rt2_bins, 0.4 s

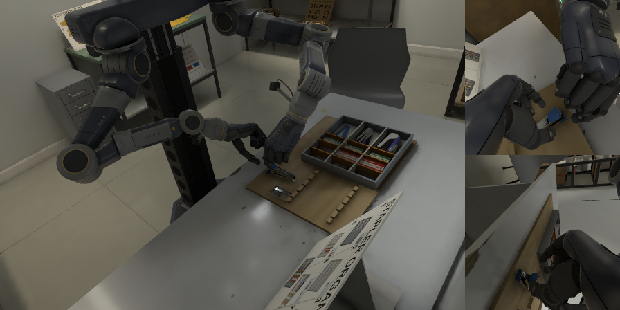R 397 -51 811, 70 7 -71, -4 100 5, 21, tips 15 22 124, 15 72 125, 6 44 74, -10 40 66, -22 40 59. L 445 -49 815, -20 1 -98, 1 100 0, 21, tips 15 -22 124, 15 -72 126, 6 -43 74, -10 -40 66, -21 -39 59. Base. Camera 908 -581 1397, -61 50 -61, 72 68 -16

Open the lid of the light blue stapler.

0 133 127 120 128 128 136 199 128 128 128 128 128 128 128 128 128 128 128 128 128 128 128 127 127 126 127 129 136 200 128 128 128 128 128 128 128 128 128 128 128 128 128 128 128 128 128 128
